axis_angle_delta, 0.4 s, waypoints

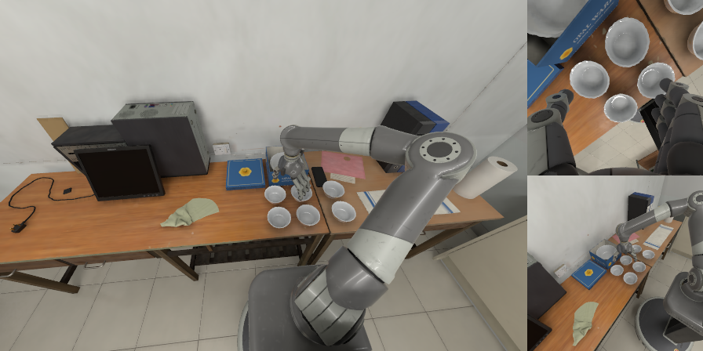R 550 -24 935, 0 -6 -100, -71 -70 4, 145, tips 0 -85 176, 30 83 178, 0 83 178, -30 83 178. Base. Head -5 48. Camera 19 149 1602, 67 -6 -74, -9 -100 0

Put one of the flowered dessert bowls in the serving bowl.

position: -7.6 4.7 -1.0; rotation: 0.57 0.82 0.03 0.6; gripper: 14.7; thumb: 0.0 -0.1 0.0; index: 0.0 0.0 0.0; middle: 0.0 0.0 0.0; ring: 0.0 0.0 0.0
base: 0.1 0.0 0.0
